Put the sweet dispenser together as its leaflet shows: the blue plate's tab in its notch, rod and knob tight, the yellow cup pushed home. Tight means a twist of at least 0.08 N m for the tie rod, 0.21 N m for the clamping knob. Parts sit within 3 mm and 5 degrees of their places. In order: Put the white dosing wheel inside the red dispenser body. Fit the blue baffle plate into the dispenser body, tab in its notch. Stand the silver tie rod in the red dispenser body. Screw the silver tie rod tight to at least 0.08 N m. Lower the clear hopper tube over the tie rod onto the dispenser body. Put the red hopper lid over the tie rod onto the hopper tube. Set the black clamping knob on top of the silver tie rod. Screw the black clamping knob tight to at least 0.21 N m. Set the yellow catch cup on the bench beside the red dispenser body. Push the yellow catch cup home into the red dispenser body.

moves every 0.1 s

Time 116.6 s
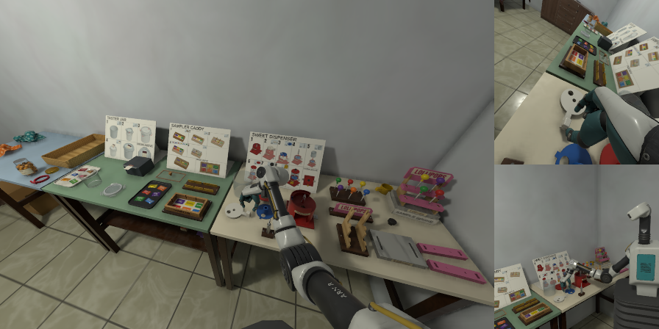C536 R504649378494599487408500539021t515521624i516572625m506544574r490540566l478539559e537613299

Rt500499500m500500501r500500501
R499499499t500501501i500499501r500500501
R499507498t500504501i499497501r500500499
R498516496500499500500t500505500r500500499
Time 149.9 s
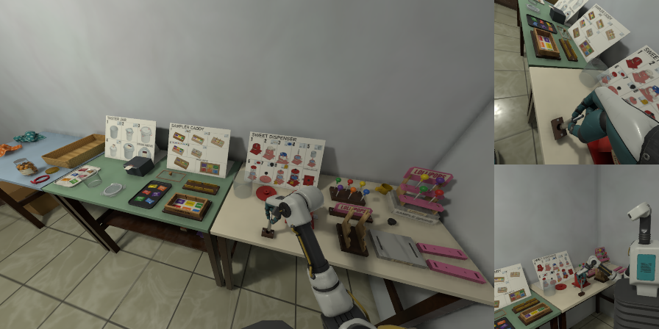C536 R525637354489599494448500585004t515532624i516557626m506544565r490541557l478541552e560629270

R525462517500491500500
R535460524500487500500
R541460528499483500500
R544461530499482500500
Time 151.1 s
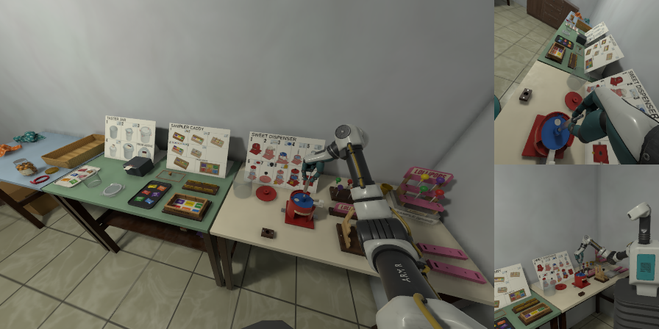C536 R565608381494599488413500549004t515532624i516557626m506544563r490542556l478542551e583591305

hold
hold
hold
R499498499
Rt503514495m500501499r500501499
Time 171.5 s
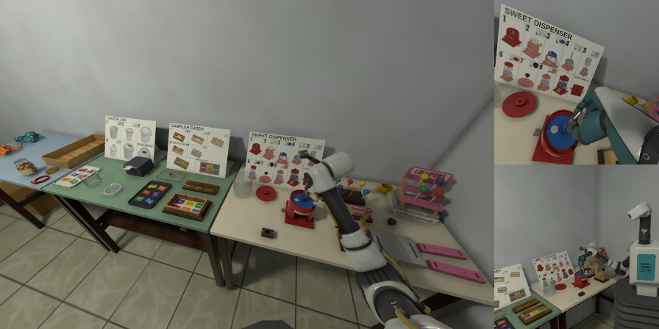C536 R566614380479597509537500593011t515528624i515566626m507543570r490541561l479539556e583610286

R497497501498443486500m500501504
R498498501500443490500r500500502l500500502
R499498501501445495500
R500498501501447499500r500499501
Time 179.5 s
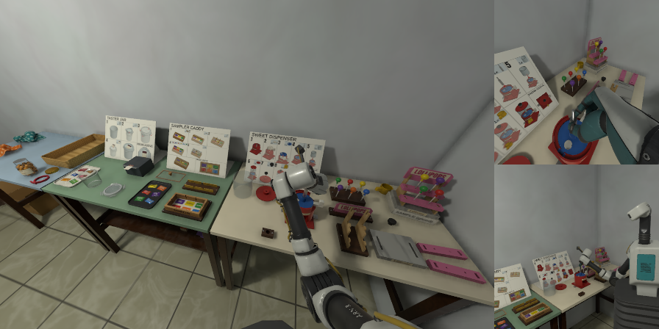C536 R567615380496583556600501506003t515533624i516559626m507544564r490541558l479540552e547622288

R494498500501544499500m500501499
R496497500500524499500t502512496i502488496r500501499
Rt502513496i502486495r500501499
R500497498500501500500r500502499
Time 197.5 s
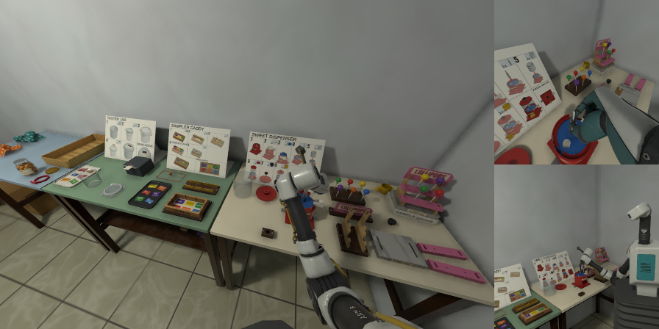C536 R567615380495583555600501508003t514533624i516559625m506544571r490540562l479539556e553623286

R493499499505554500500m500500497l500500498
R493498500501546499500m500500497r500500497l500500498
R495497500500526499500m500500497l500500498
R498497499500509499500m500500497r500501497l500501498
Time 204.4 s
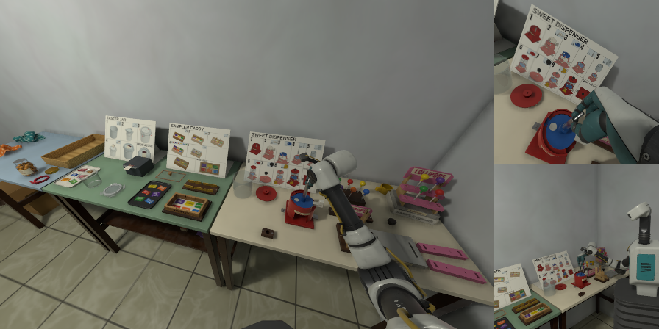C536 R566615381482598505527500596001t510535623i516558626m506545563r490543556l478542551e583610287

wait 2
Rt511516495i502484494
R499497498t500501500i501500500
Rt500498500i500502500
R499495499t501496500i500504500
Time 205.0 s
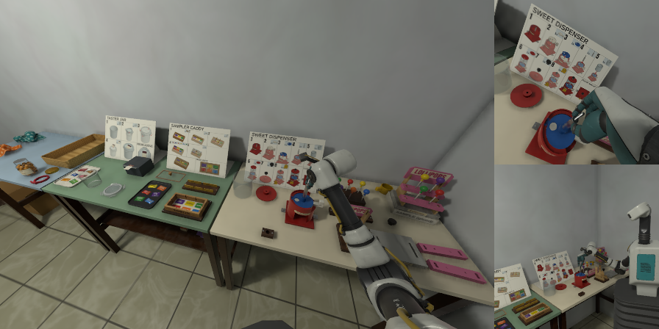C536 R566615381483598505528500596004t509534623i517561626m507545563r490543556l478542551e583610287

R499487499t502490500i499509499m500500502r500499502l500499501
R499479499t504479500i499522498m500501504r500496503l501498505
R499472499t504471501i499530500m500500505r500499505l500499503
R499469499t503474501i500526500m500500506r500499503l501499505
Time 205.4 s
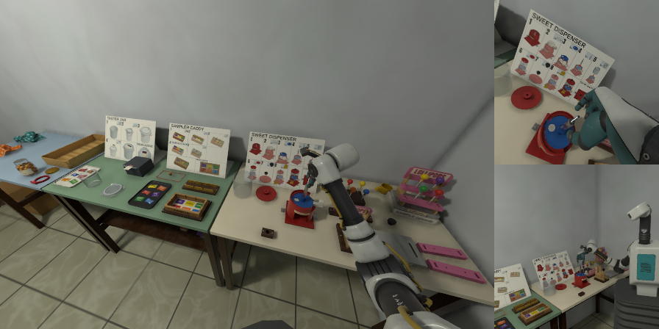C536 R566608381482598505528500596035t513513624i515582625m507545567r490540559l478540554e583607290

R498469499i500514500m500499505r500500502l501499504
R495472500500501501500t501494500m500499505r500501504
R485481505501503504500m500499504r500501504l500500502
R473491511503506507500
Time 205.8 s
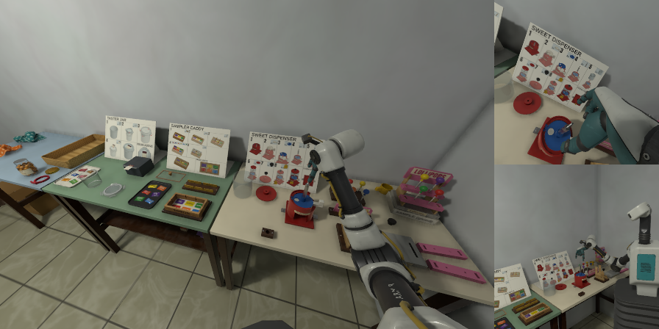C536 R564598382480598506530500596057t514498625i515596625m507544573r490541564l479539559e579604296

R458502517505510511500r500500502l500500501
R448509522507515516500r500499501
R443515523509519519500
R443517522512521521500r500499501
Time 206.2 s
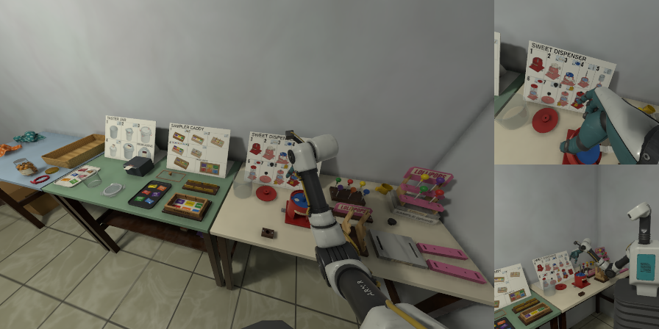C536 R545601390464591519547500588057t515498625i515596625m506544574r490541566l478539559e557611299

R444519521514522521500
R444521521516523520500
R444523521517523519500
R444525520518521517500
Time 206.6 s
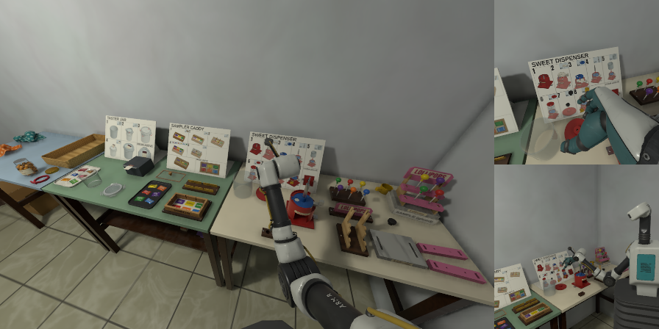C536 R526608399452575545569500573057t515498625i515596625m506544574r490540566l478539559e532619292

R446526519517519513500
R451526518515515510500
R463525513511510507500
R477524508507506505500
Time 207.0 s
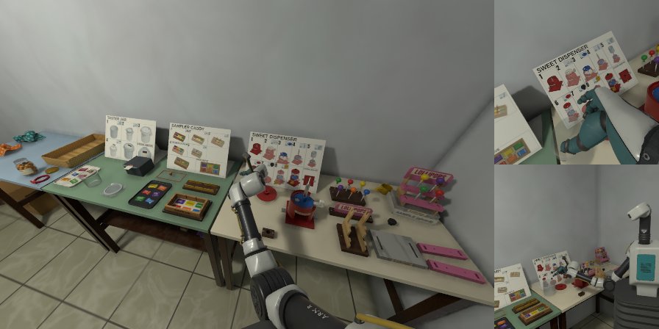C536 R504619409455553571584500554057t515498625i515596625m506544574r490540566l478539559e517619286

R490521503
R497519500
R500511499
hold
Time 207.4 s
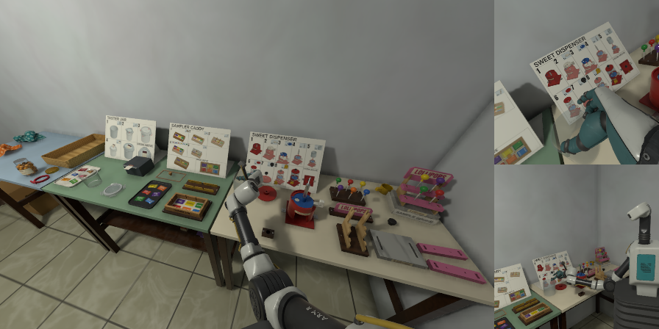C536 R502627410455550574586500552057t515498625i515596625m506544574r490540566l478539559e516619285

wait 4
R500498498
hold
R500498498
hold
hold
hold
Rt500499500i500502500m500500501
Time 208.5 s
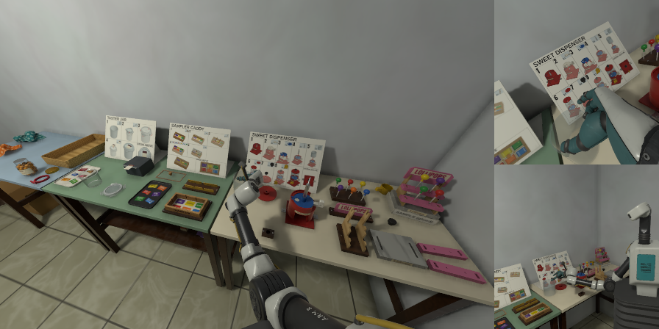C536 R502627410455550574586500552057t515498625i515597625m506544574r490540566l478539559e517619284

Rt500491498i501511496m499504513r500499505l501499501
Rt498479494i503522490m498525534r498509529l501499516
Rt498472487i505524487m497564537r496544547l497520540
Rt500476485i505521486m499577519r496580534l492563538
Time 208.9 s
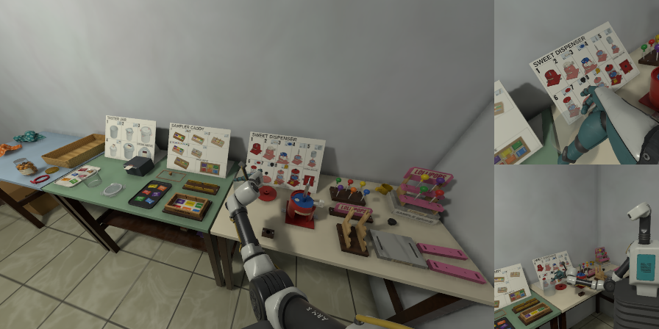C536 R502627410455550574586500552096t513480620i518617617m504570610r488550598l479539580e517619284

Rt503484488i503513490m500556500r498577508l489583506
Rt504493493m500525494r502542493l493563483
Rt502498497m500510495r502517492l498528481
Rr501508495
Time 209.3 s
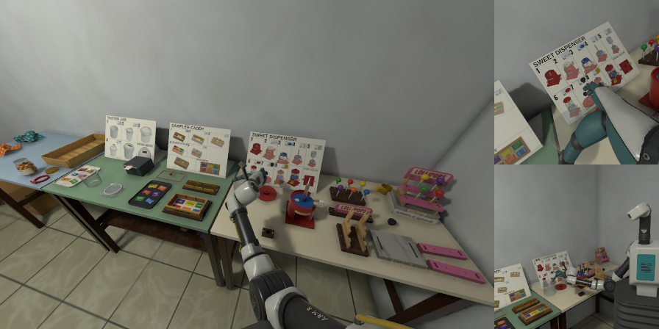C536 R502627410455550574586500552096t516463607i521630607m504628609r488627607l469624585e517619284

R499498499l501502497
hold
Rt498500499
R498505501t499500499
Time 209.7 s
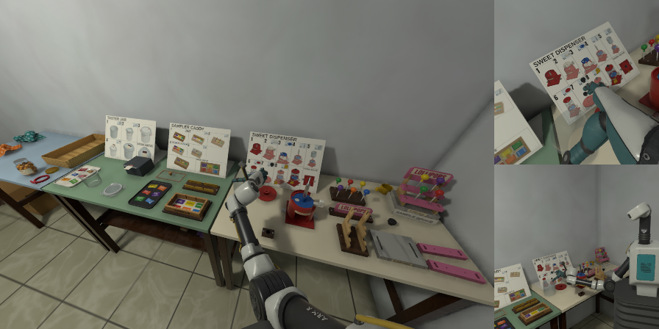C536 R502627410455550574586500552096t516464607i521630607m504630608r487631604l470623586e517619285

R497514505
R496522509501501500500
R494526511
R492526511
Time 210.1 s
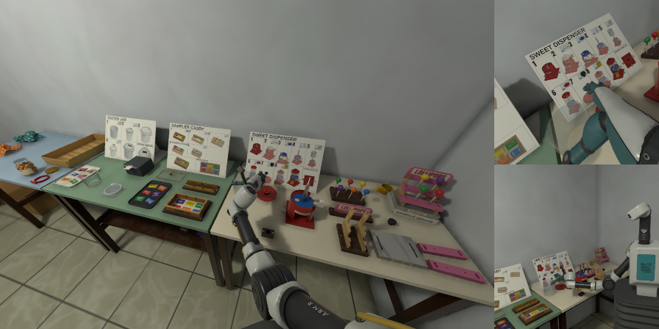C536 R500637414456550575586500551096t515464606i521630607m504630608r487631604l470623586e518618287

R493524509
R495518507
R496513505
R497506503
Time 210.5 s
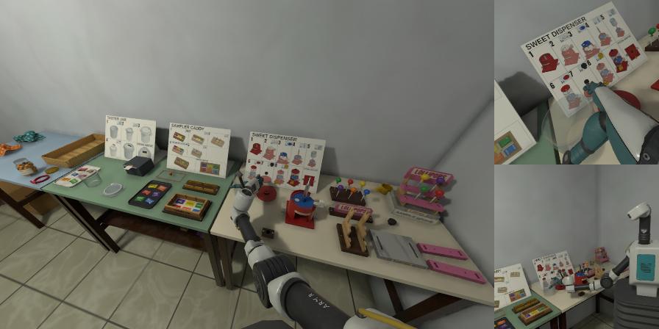C536 R498644417456550575586500551096t515464606i521630607m504630608r487631604l470623586e519615292

hold
hold
Rt500502502i500498502m500498502r500498502l501498502
Rt500504505i500495505m500495505r500495505l502495506
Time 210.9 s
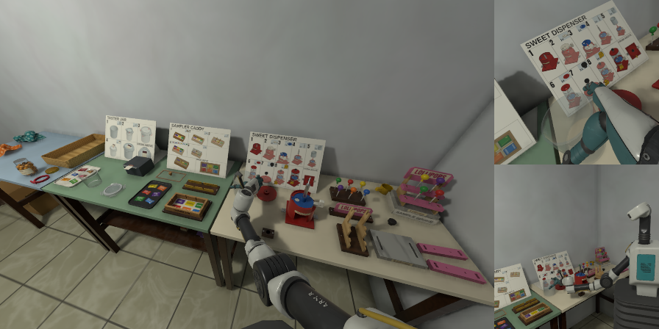C536 R498645417456550575586500551096t515465607i521629608m504629609r487630605l471620589e519614293

Rl501495506
Rt500503503i500495504m500495504r500495504l501495505
Rt500503503i500494505m500495504r500495504l500495505
Rt500504503i500494504m500495504r500495504l500495504
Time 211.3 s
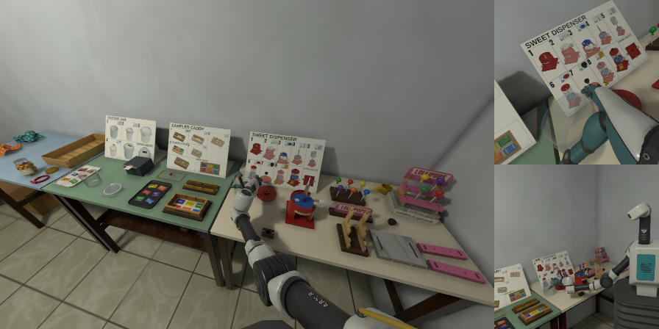C536 R498645417456550575586500551096t516470612i521622614m504622615r487623611l472613596e519614293

Rt500504502i500494504m500495504r500495504l500495504
Rt500503502i500494504m500495504r500495504l500496503
Rt500503501m500495503r500495504l500496503
Ri500496503m500495503r500494504l500495503
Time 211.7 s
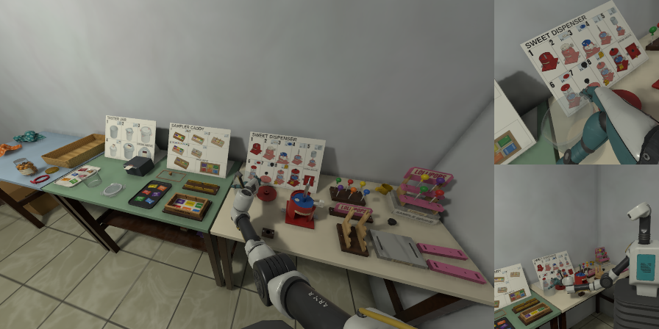C536 R498645417456550575586500551096t516474615i521615619m504616620r488617616l472608600e519614293

Rt500502501i500495503m500495503r500494504l500494504
Rt500504503i500495503m500495503r500493503
Rt500504503i500495503m500495503r500494503
Rt500505503i500495503m500495503r500494502l500498501
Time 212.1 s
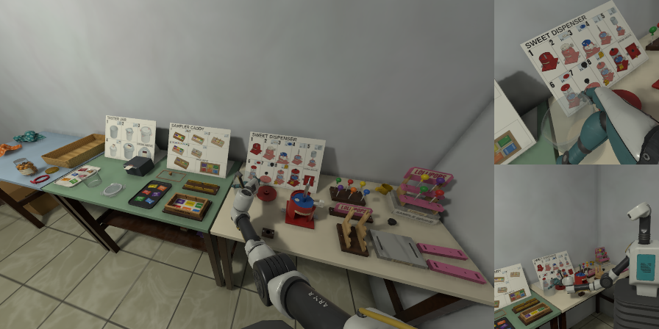C536 R498645417456550575586500551096t515478618i521610622m504610623r488609621l472603603e519614293

Rt500504503i500495503m500495503l500497502
Rt500504502i500499500m500495501r500496501
Rt500501500m500495500r500494500l500501500
Rm500495500l501498501
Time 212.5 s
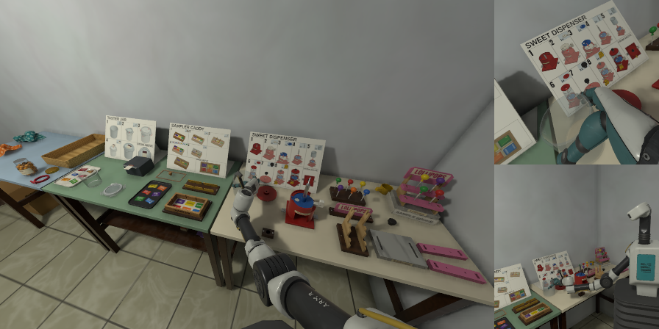C536 R498645417456550575586500551096t516481619i521608623m504604625r488602621l472601604e519614293

Rm500495500r500495500l501497502
Rt500508503i500497501m500498501r499500500l500501500
Rt500518506i500492503m500496501r500501500l500502499
Rt500527506i500487504m500493501
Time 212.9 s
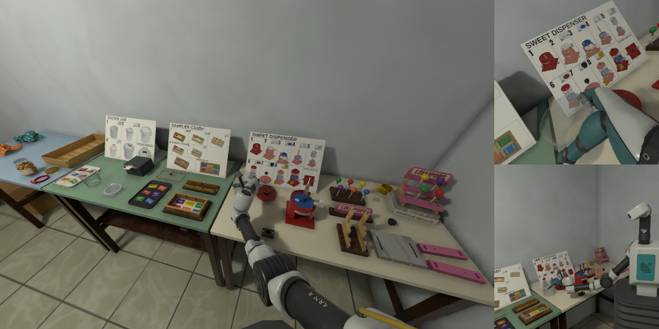C536 R498645417456550575586500551096t515484621i521606624m504604625r487601621l472600605e519614293

Ri500488503m500490501
Rt500524504i500486503m500488500r500498500
Rt499523504i500486504r500494501l500499500
hold
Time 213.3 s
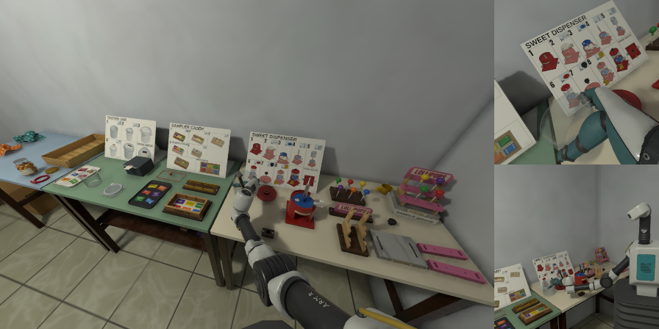C536 R498645417456550575586500551096t516486622i521606624m504604625r487600621l473598605e519614293

Rr500495501
hold
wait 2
R499499499
Rt498522504m500488501
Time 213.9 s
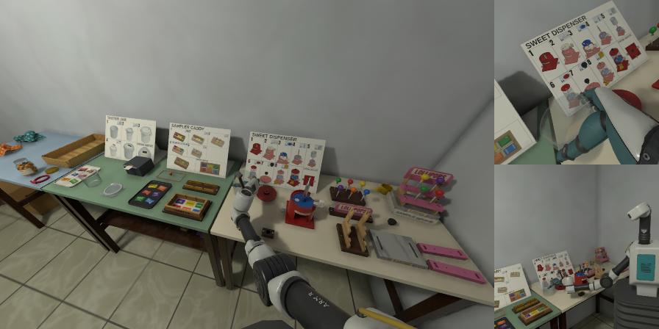C536 R498645417456550575586500551096t516486622i521607624m504604625r487600621l473596606e519614293

hold
R499499499
hold
Rt497522503i500485504
R499496499
R500485499
R503471497t496520503i500483504m500486501
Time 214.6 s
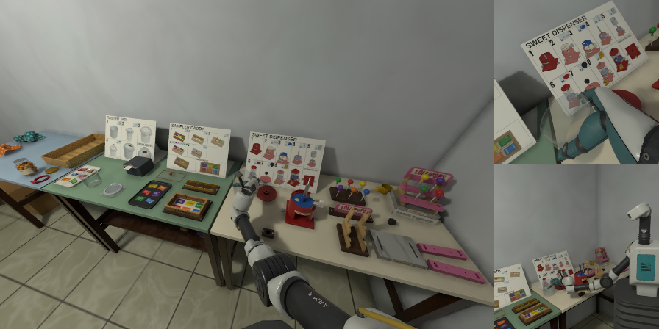C536 R498644417456550575586500551096t516487622i521608623m504605625r487601621l473596606e519614292

R511456492500501500500
R520448486500502500500
R529442481501504500500
R534441478501505499500t497518503m501485501r501494501
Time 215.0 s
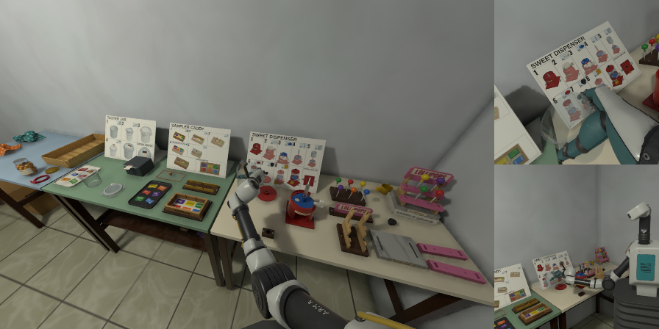C536 R505625413458550576587500549096t515487622i521607623m504605625r487601621l473596606e518618287

R538442477500505499500
R541444476500506500500
R543447474500506500500
R545449473501507500500
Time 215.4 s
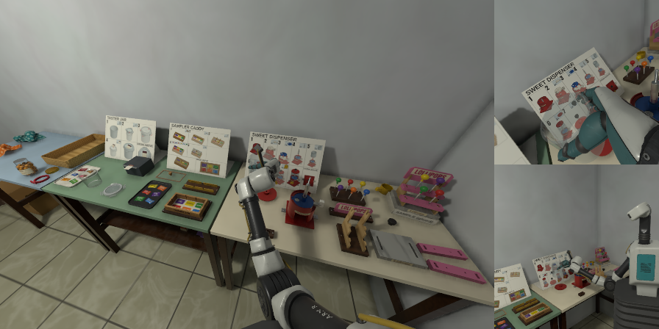C536 R521604404463550578591500542096t515486622i521607623m504605625r487601621l473596606e522620286

R548451472501507499500
R550455470500507499500
R552459469500506499500
R554464468500506500500t497517502i499484504r501493501
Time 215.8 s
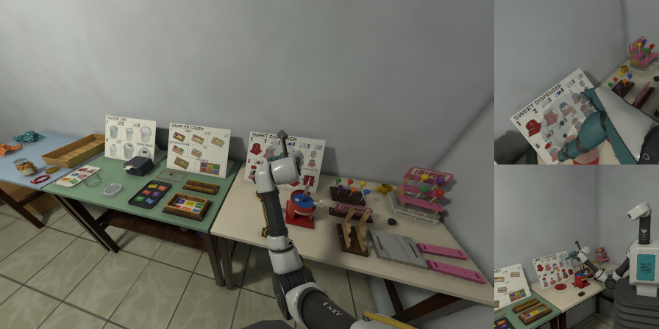C536 R538589394469550581594500535096t515486622i521607623m504605625r487601621l473596606e534621288

R557471467501506500500
R557480466501505500500
R550492470500504499500
R538503476
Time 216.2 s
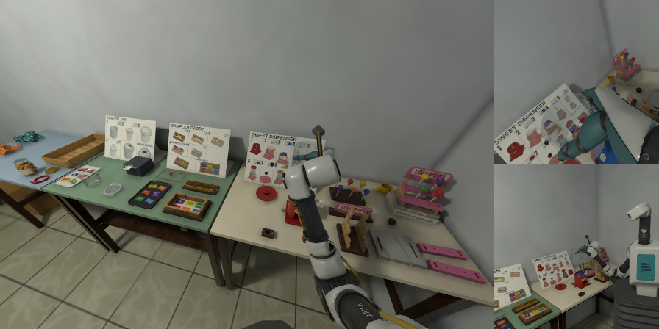C536 R561580382475549583596500529096t515487622i521607623m504605625r488601621l473597606e563621286

R520514486
R506521494500501500500
R499525498i500482504m501484501
R498526500
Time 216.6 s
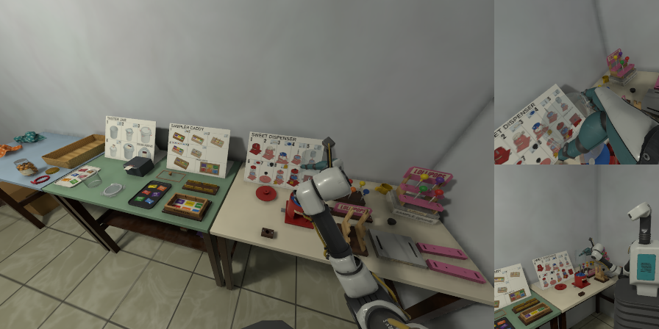C536 R568588377477550584596499527096t515487622i521607623m504605625r488602621l473597606e574621277

R499527500
R500527499
R500526498
R499526499
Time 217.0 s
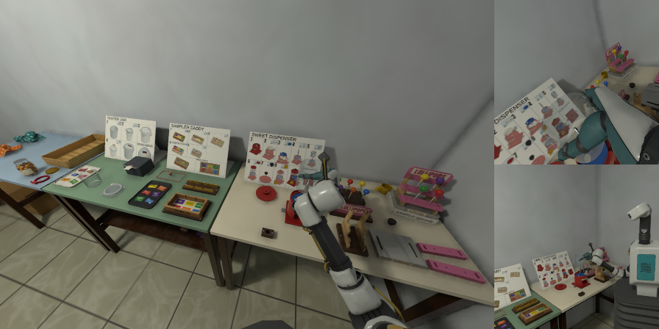C536 R568599377477550584596499527096t515487622i521607623m504605625r488602621l473597606e575624269

R498526499
R498526499
R499524499
R499519499
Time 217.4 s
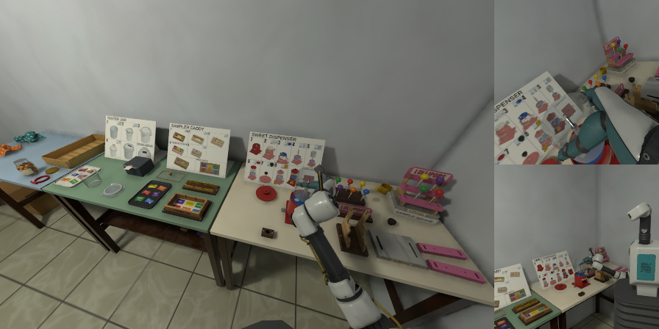C536 R568610377477550584596499527096t515487622i521607623m504605625r488602621l473597606e573626263

R499511499t498516502m500484501r500492502
hold
hold
Rr501493501
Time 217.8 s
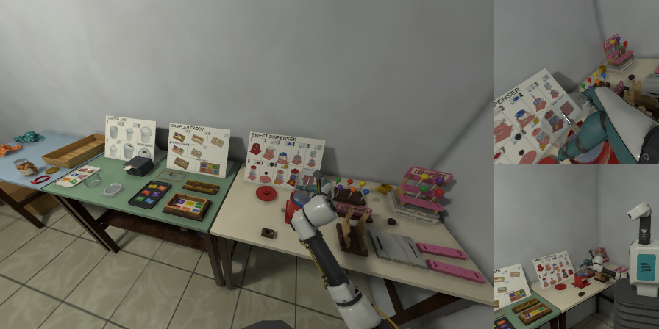C536 R568613377477550584596499527096t516487622i521607623m504605625r487601622l473598606e573627261

hold
hold
R499497500
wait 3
R497500500500500497500
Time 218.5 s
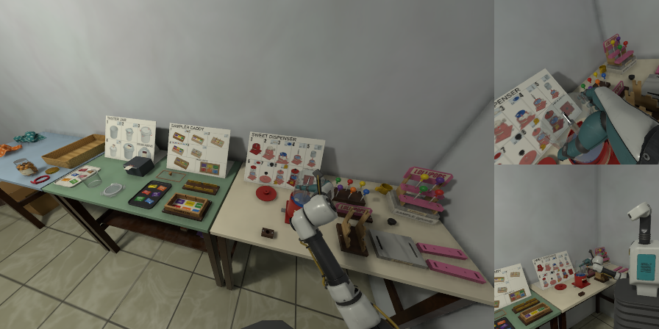C536 R568613378477550584596499527096t516487622i521607623m504605625r487601622l473598606e573627262

R494503500500500493500
R492504501499500491500t497517502r501494501
R491503501498500490500
R492501501498500492500
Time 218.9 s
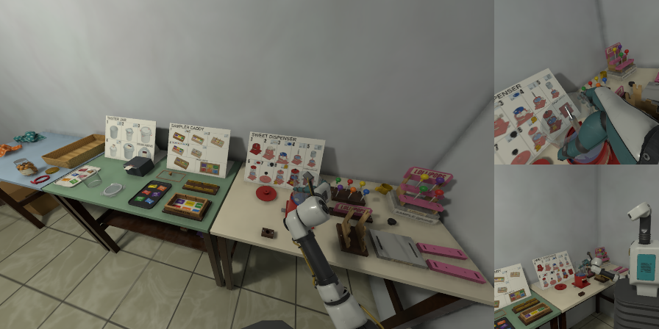C536 R566615378483554583595488527096t516487622i521607623m504605625r488602622l473598606e566629262

R494502500498500494500
R496501500
R496500500
R494499501
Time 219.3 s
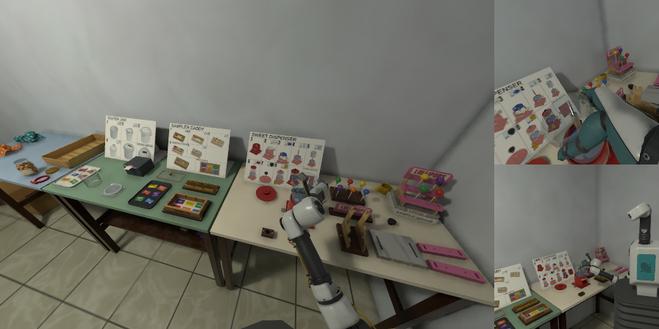C536 R564616379485555582595485527096t516487622i521607623m504605625r488602622l473598606e562630262

R493498501
R498501499502500504500
R504504497503500509500
R507506496503500511500
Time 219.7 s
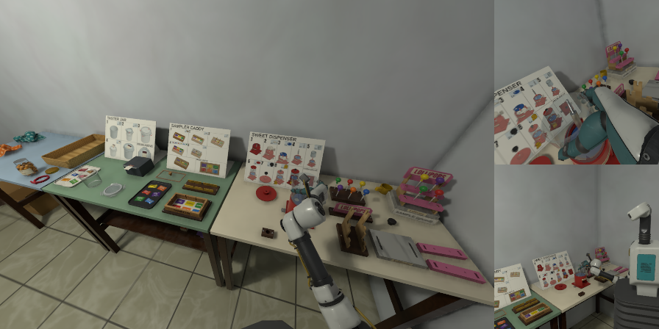C536 R565618378482552583596491527096t515488623i521607623m504606625r488602621l473598606e563630261

R507504497502500510500
R505504498502499507500
R504503499501499505500
R502502498501500503500
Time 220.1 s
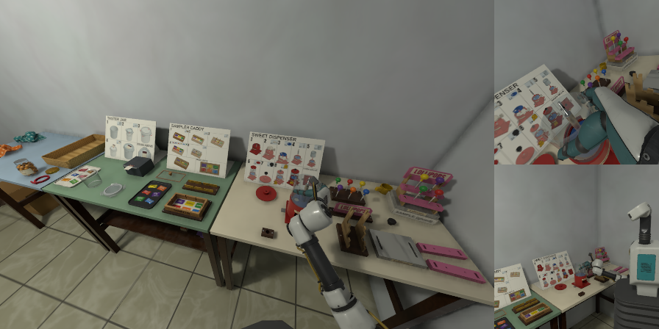C536 R567619378476549584596499527096t516487623i521607623m504605625r488602621l473598606e569629259

R501501499
hold
hold
Rt497512502i499486504m501488501r500495501
Rt499504501i500495502m500496501r500498500l500501500
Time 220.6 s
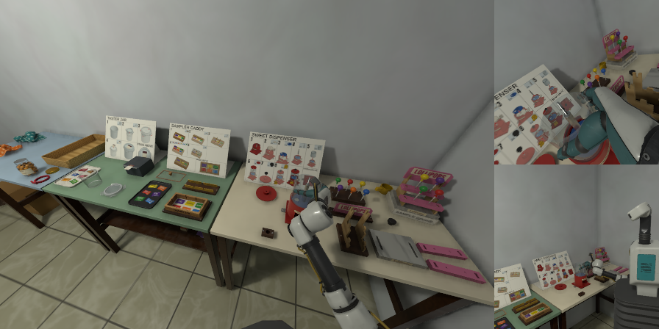C536 R567620378476548584596500527096t517487623i521607623m504606625r488602621l473598606e570629259

R499498499t500499500i500501500m500501500r500501500
R500497499t500497499i500502498m500503498r500503500l500502499
R500491496t500497499i500504497m500505497r500504500l500504498
R501483493t499490495i500518487m500516490r500515493l499518487
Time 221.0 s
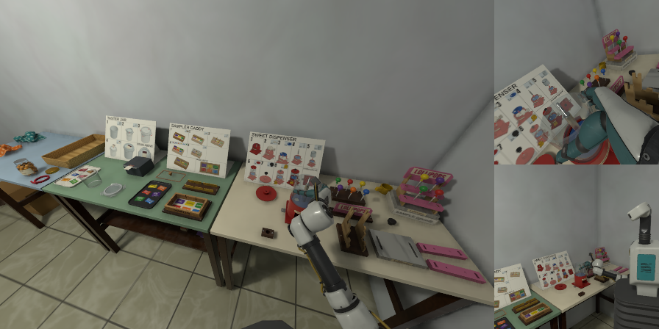C536 R567619377476548584596500527096t517483621i521610621m504609624r488605621l473600604e571628258

R501475489t499482488i500519486m500518487r500523485l498521483
R502471487t500483487i500514489
R502469486t498491491i500505496m500509493r500511492
R503470487t497497496r500505496
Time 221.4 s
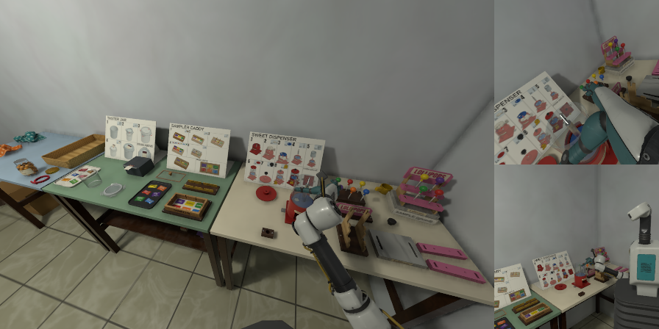C536 R569609373476548584596500527096t516465609i521629608m504627611r488628607l471618591e577626259

R502475490t499500498l499504496
R501481492t500500499r500501499
R499489496l499504495
R499495498l499503496
